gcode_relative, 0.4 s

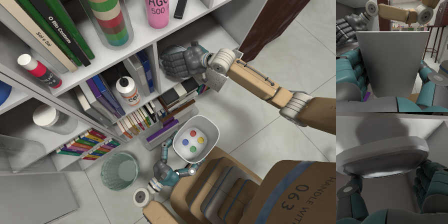R 640 -378 120, 78 -2 -62, 17 97 18, 144, tips 0 -93 180, 43 77 184, 14 77 184, -14 77 184, -43 77 184. L 345 -45 88, -8 -100 1, -100 8 1, 125, tips 0 76 181, 43 -74 183, 14 -74 183, -14 -74 183, -43 -74 183. Camera 360 61 863, 19 -24 -95, -79 -61 -1

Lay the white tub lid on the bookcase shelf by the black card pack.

T1 G91 G1 X57.9 Y-8.9 Z-44.8 A-0.7 B0.2 C-13.3 S129.4
T2 G91 G1 X0.3 Y0.1 Z-0.2 A0.0 B0.0 C0.0 S109.9
